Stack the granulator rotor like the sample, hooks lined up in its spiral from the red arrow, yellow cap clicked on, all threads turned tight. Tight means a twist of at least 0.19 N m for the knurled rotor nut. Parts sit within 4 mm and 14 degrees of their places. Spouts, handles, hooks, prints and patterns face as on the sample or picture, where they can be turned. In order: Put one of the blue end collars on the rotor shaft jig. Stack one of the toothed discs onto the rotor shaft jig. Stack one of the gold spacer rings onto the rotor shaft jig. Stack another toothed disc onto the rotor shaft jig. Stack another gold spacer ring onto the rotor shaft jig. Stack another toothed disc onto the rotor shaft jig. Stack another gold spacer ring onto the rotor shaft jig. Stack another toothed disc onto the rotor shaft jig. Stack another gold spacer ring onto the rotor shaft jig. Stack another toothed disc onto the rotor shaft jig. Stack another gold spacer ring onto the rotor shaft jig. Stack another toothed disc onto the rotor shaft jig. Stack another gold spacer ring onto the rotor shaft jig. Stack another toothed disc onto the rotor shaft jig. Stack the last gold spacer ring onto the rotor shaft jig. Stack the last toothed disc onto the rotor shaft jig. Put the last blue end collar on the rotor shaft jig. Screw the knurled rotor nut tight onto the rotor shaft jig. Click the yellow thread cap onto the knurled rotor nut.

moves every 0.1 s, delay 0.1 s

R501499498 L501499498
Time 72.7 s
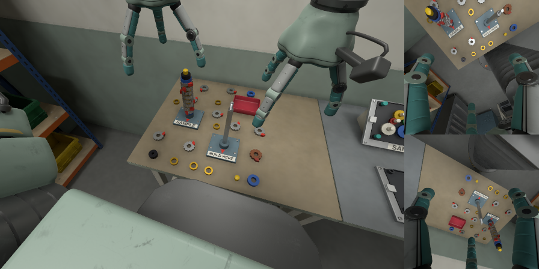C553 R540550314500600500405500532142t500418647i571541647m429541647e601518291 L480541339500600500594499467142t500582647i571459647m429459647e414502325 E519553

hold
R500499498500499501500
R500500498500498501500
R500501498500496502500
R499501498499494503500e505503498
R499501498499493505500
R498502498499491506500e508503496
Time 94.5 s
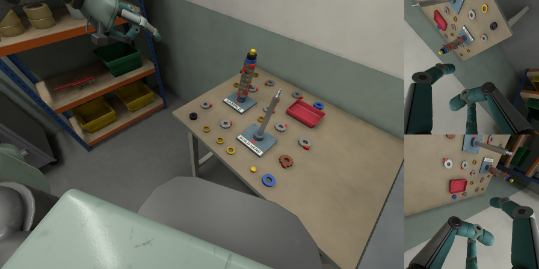C553 R616548321474571566474429566065t500528602i541523647m459524647e644543224 L461548374560571537440571463061t500472602i538478647m462478647e379543313 E519553

hold
hold
E488496
E461486
E429474
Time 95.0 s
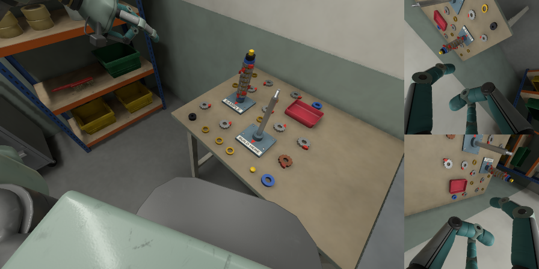C552 R612548326471571564471429565065t500528602i541523647m459524647e644543230 L454548372559571540441571461061t500472603i538478647m462478647e376543307 E516552

E407466
E405466
E426474
hold
hold
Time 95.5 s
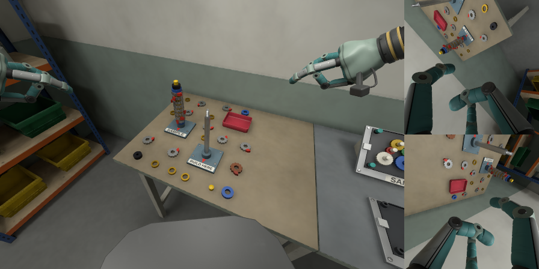C543 R565551361447571547448429548065t500528602i541523647m459524647e633546286 L402551339538571560462571440061t500472603i538478647m462478647e357546248 E492543

hold
hold
hold
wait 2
L505502498500501500500
L512506497500503500500
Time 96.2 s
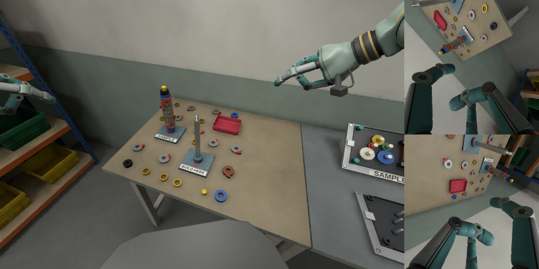C543 R562551363446571546447429546065t500528602i541523647m459524647e632546289 L400551336536571561464571439061t500472603i538478647m462478647e356546245 E491543

L524514495500505500500
L535521493500507500500
L544528492500509500500
L550531491500510500500
L552532491500511500500
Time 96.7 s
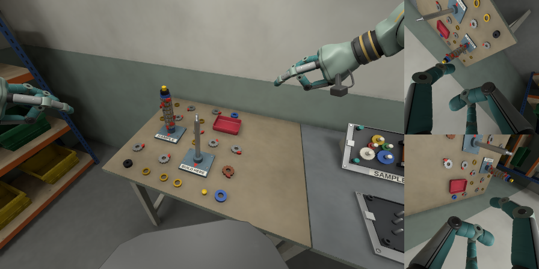C543 R562551363446571546447429546065t500528602i541523647m459524647e632546289 L413559334542571557458571443061t500472602i538478647m462478647e357549247 E491543

L553532491500511500500
L552532491500511500500
L552532490500511500500
L552532490500510500500
L552532490500510500500
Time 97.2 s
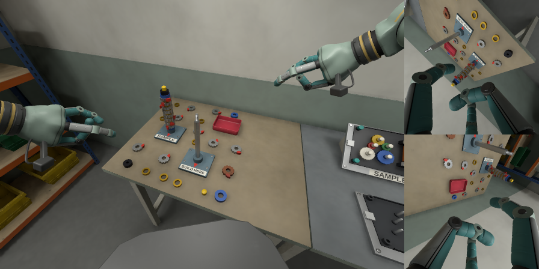C543 R562551363446571546447429546065t500528602i541523647m459524647e632546289 L436574331550571549449570451061t500472602i538478647m462478647e359555256 E491543

L552533491499510500500
L552533491500511500500
L552533491500511500500
L552533491500511500500
L552532491500510500500
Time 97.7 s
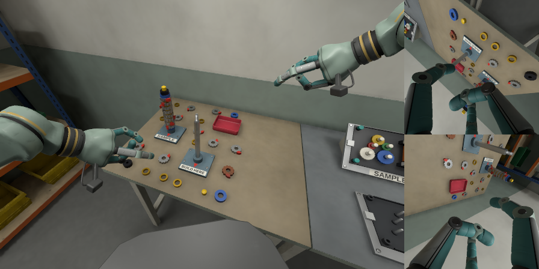C543 R562551363446571546447429546065t500528602i541523647m459524647e632546289 L460589327557571541442570459061t500472603i538478647m462478647e368565272 E491543

L552532491500510500500
L552533491500510500500
L551533491500511500500
L551534491500511500500
L551534491500511500500
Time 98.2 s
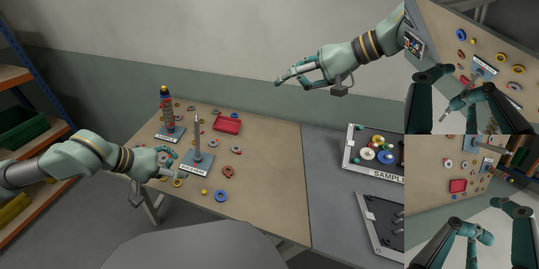C543 R562551363446571546447429546065t500528602i541523647m459524647e632546289 L483604323563572531436570469061t500472602i538478647m462478647e382579286 E491543

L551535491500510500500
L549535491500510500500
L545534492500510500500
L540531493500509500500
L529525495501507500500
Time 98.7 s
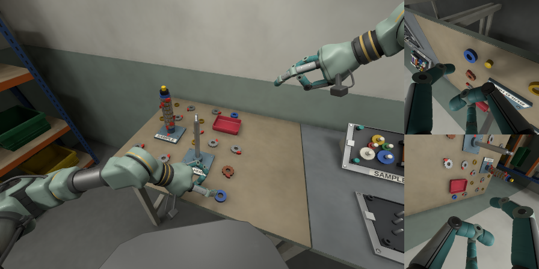C543 R562551362446571546447429547065t500528602i541523647m459524647e632546289 L505620320567572520431569479061t500472602i538478647m462478647e400592294 E491543

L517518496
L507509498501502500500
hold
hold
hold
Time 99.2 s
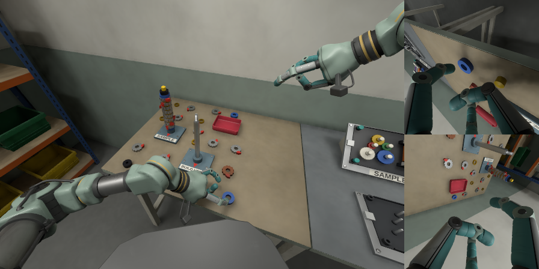C543 R562551362446571546447429546065t500528602i541523647m459524647e632546289 L512627319567572517430569483061t500472603i538478647m462478647e404596294 E491543

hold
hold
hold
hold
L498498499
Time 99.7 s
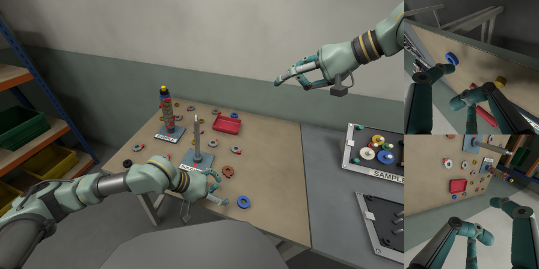C543 R562551363446571546447429546065t500528602i541523647m459524647e632546289 L512627319567572517430569483061t500472603i538478647m462478647e404596294 E491543

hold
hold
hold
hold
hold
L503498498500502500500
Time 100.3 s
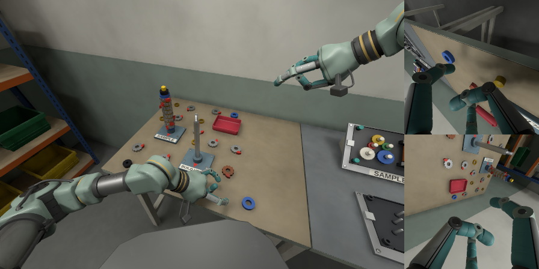C543 R562551362446571546447429546065t500528602i541523647m459524647e632546289 L511627319567572517430569483061t500472603i538478647m462478647e404596294 E491543

L508497497500505500500
L518495496500510500500
L527493494500515500500
L535492493500518500500e533492521
L540492492500520500500e539493521
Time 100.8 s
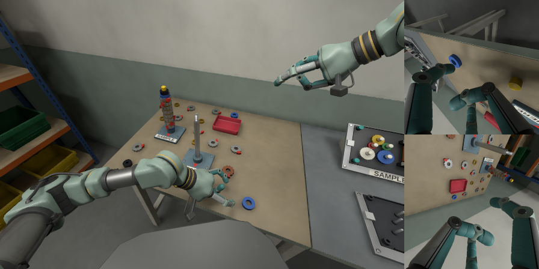C543 R562551363446571546447429546065t500528602i541523647m459524647e632546289 L520625317569572506428569495061t500472602i538478647m462478647e411593300 E491543

L539496491500520500500
L535500492500519500500
L524505494500515500500
L513507497500510499500
L504506499
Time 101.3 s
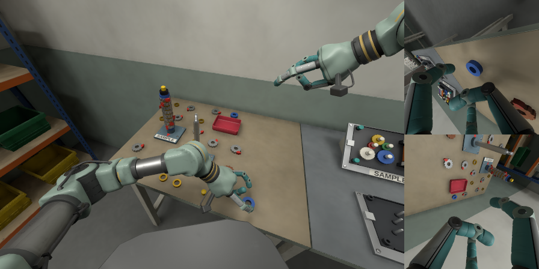C543 R562551362446571546447429546065t500528602i541523647m459524647e631546289 L533626314568572487429569513061t500472603i538478647m462478647e425592305 E491543

hold
hold
hold
hold
L499503498
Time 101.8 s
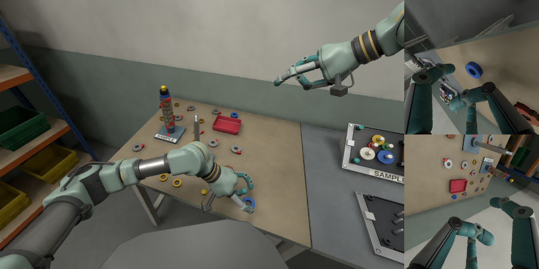C543 R562551362446571546447429546065t500528602i541523647m459524647e631546289 L534627314568572486430570514061t500472603i538478647m462478647e426593305 E491543

L499507498
L499513498500500501500
L499516498
L500515498
L499511499
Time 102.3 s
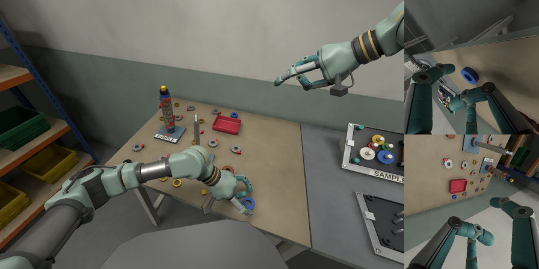C543 R562551362446571546447429546065t500528602i541523647m459524647e631546289 L534632314568572486429569514061t500472602i538478647m462478647e426596303 E491543

L499505499
hold
hold
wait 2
Li492505500m508505500
Li495503502m505503502
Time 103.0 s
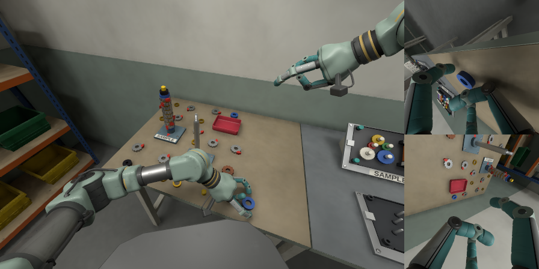C543 R562551362446571546447429546065t500528602i541523647m459524647e631546289 L534634314568572486429569514059t500472602i536479647m464479647e426597303 E491543

L500499499i495503502m505503502
Li494503502m506503502
Lm506503502
Li493504501m507504501
Li492505500m508505500
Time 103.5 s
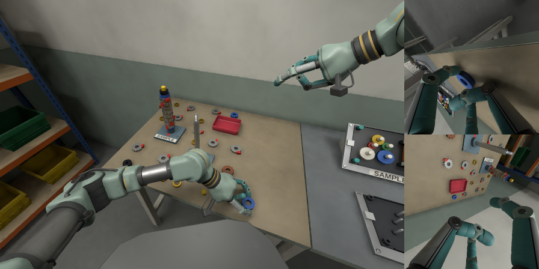C543 R562551362446571546447429546065t500528602i541523647m459524647e631546289 L534634314568572486429569514046t500472602i528484650m472484650e426597303 E491543

Li491505500m510506499
Li490505499m510506498
Li490505498
hold
Lm509504498
hold
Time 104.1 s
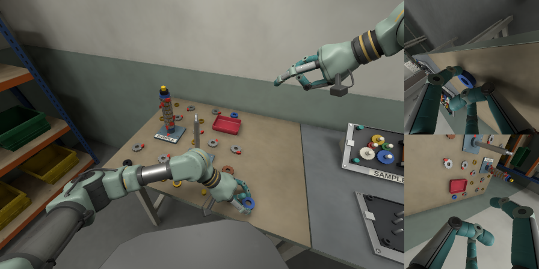C543 R562551363446571546447429546065t500528602i541523647m459524647e631546289 L534634314568572486429570514043t500472602i526486651m473486651e426597303 E491543

R499499499 L499500499
R497504500 L499497499i490504497
R495512501500499500500 L498492499
R491525502500497499500 L497485500
R488537504500496499500 L495478503
R485548505500495499500 L490469509500499499500
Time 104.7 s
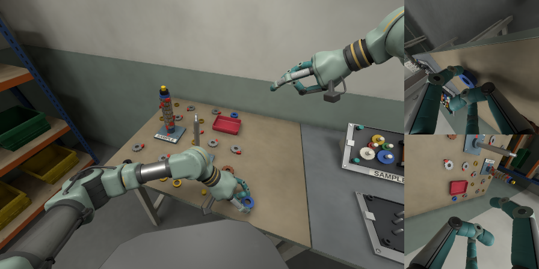C543 R559559364446571544445430545065t500528602i541523647m459524647e631549289 L533630314568572486429569514041t500472603i525489651m473488651e426594304 E491543

R484554507499495499500 L484461516
R483557507499494499500 L478454522500498499500
R482558507499494499500 L475451525
R482559507500494499500 L474449526500498500500
R483558507500495499500 L474449527500498500500
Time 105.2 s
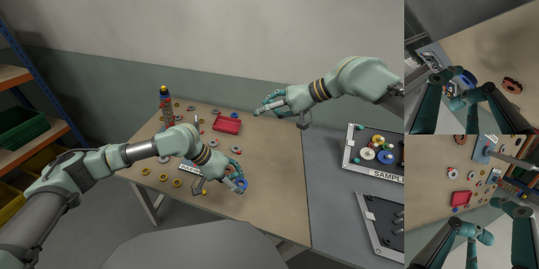C543 R552584367443573538440431541065t500528602i541523647m459524647e630558292 L525611324569572488429570512041t500472603i525489651m473488651e418580308 E491543

R483558507500495499500 L474448527
R483558507500495499500 L475448528500498499500
R483559507500494499500 L475448527
R484558506500494499500 L475449528500498499500
R485554506500495499500 L473450529
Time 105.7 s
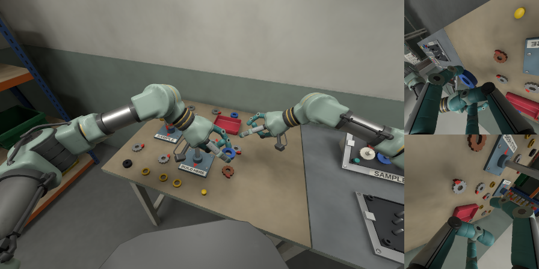C543 R545611371441573533436432536065t500528602i541523647m459524647e625570296 L514589336569571490429570510041t500472602i525489651m473488651e412563310 E491543

R488548505500496499500 L472452530
R492536503500497499500e487517509 L468457532500498500500
R495524501500498499500 L465462534
R497511500 L463471534
R498504499 L465480531501499499500
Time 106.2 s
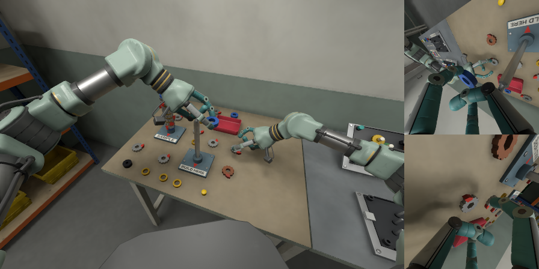C543 R542627372440574530434433533065t500528602i541523647m459524647e620577299 L500571351570571491429570508041t500472602i525489651m473488651e410551310 E491543

L472490523
L481498515500499500500
L490501507
hold
hold
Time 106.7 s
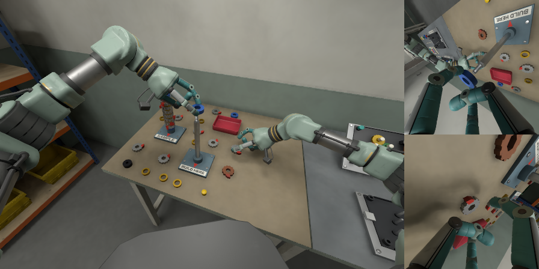C543 R542627372440574530434433533065t500528602i541523647m459524647e620577299 L492569359570571492430571508041t500472603i525489651m473488651e410549310 E491543

L499499498
hold
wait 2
R499498499
hold
hold
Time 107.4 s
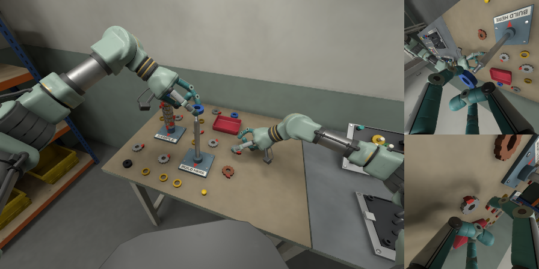C543 R542627372440574530434433533065t500528602i541523647m459524647e620577299 L492569359570571492430571508041t500472603i525489651m473488651e409549310 E491543

hold
R499502499 L498503498501500499500
R499507498 L497509497
R499513498 L496518497
R499515498 L497524498
R499514498500499500500 L498528499
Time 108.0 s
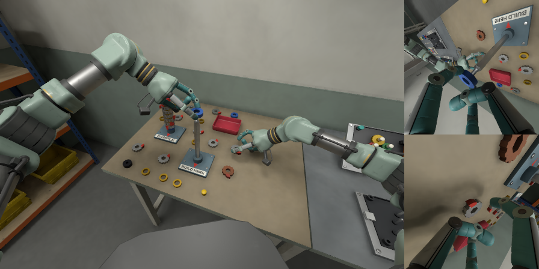C543 R542631372440574530434433533065t500528602i541523647m459524647e620579298 L491575358571570492430571508041t500472603i525489651m473488651e408554309 E491543

R499510499 L500532499
R499505499 L500540498
L499549498
L499555499
L499558499
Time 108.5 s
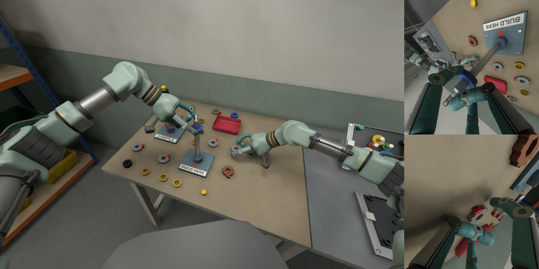C543 R541634372440574530434433533065t500528602i541523647m459524647e619581298 L491594358571570492430571508041t500472602i525489651m473488651e407567308 E491543

L500560499
L499559499
L499553499
L499544499
L499531498
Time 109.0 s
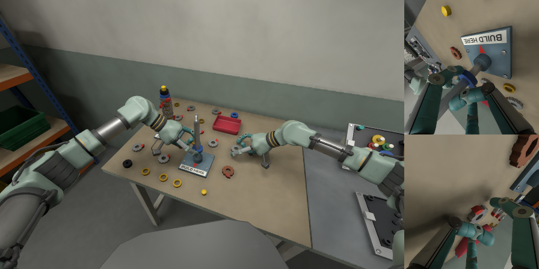C543 R542634372440574529433433533065t500528602i541523647m459524647e619581298 L491619358571570492430571508041t500472603i525489651m473488651e410582304 E491543

L499520498
L499509499
hold
L500499499
hold
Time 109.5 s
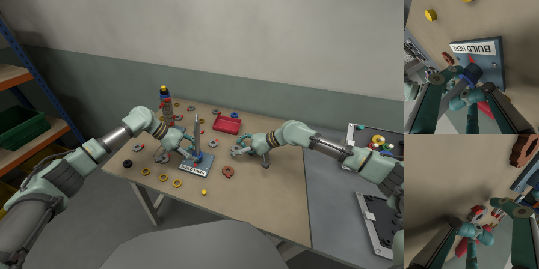C543 R542634372440574530433433533065t500528602i541523647m459524647e619581298 L491625358571570492430571508041t500472603i525489651m473488651e411585303 E491543

hold
R499498499 Li509495500m491495500
Li508495500
Li508495500m491495500
Li506495499m495496499
